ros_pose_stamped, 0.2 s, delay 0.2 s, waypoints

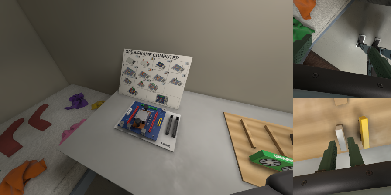R 115 -654 67, 0 0 -100, -50 -86 0, 22. L 358 460 102, -1 0 -100, 0 -100 0, 110. Base. Camera 220 -14 444, 74 -13 -66, -17 -99 0
right_pose: {position: {x: 0.1148, y: -0.6539, z: 0.0668}, orientation: {x: 0.965, y: -0.260, z: 0.002, w: 0.001}}
right_gripper: {position: 0.0223}
left_pose: {position: {x: 0.3578, y: 0.4603, z: 0.1024}, orientation: {x: 1.000, y: 0.000, z: -0.004, w: 0.002}}
left_gripper: {position: 0.1100}
base: {forward: 0.0000, left: 0.0000, turn_left: 0.000}

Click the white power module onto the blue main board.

right_pose: {position: {x: 0.1148, y: -0.6539, z: 0.0468}, orientation: {x: 0.965, y: -0.261, z: 0.001, w: 0.001}}
left_pose: {position: {x: 0.3579, y: 0.4597, z: 0.1030}, orientation: {x: 1.000, y: 0.000, z: 0.000, w: 0.000}}
base: {forward: 0.0001, left: -0.0001, turn_left: 0.000}
